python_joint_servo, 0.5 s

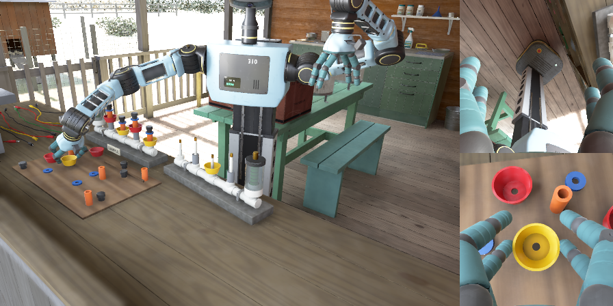R joints 64 53 -74 60 -135 103 35, 473 -557 931, -32 -57 -75, -88 48 0, 48, tips 18 -32 131, 19 32 131, -19 33 131, -19 -34 131. L joints 160 72 -123 110 -59 115 -11, 349 339 1254, 0 0 -100, 64 -77 0, 112, tips 19 66 131, 19 -66 131, -19 -66 131, -19 66 131. Torso joints 750. Base. Camera 1413 355 1465, -88 -27 -40, -31 95 3
right.servo_j([1.120, 0.918, -1.283, 1.055, -2.348, 1.797, 0.607])
right.gripper.move(0.048)
right.move_thumb(0.018, -0.032, 0.131)
right.move_index(0.019, 0.032, 0.131)
right.move_middle(-0.019, 0.033, 0.131)
right.move_ring(-0.019, -0.034, 0.131)
left.servo_j([2.795, 1.260, -2.155, 1.925, -1.035, 2.007, -0.194])
left.gripper.move(0.112)
left.move_thumb(0.019, 0.066, 0.131)
left.move_index(0.019, -0.066, 0.131)
left.move_middle(-0.019, -0.066, 0.131)
left.move_ring(-0.019, 0.066, 0.131)
torso.move(0.750)
base.move(0.000, 0.000, 0.000)

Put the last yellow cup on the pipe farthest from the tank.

right.servo_j([1.155, 0.939, -1.275, 1.087, -2.346, 1.841, 0.590])
right.gripper.move(0.049)
right.move_thumb(0.018, -0.033, 0.132)
right.move_index(0.019, 0.033, 0.131)
right.move_middle(-0.019, 0.032, 0.131)
right.move_ring(-0.019, -0.032, 0.131)
